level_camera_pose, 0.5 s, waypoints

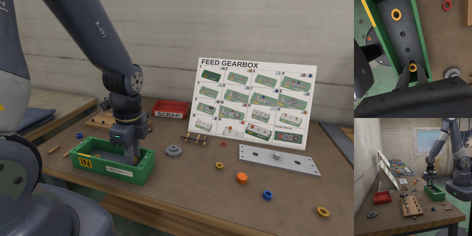R -114 339 389, 0 100 0, 27 0 96, 21. Base. Camera 394, 1 48 88, 100 -2 0
R471585347500600500527500596021 B500500500

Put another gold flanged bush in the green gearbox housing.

R471589347500600500527499596001
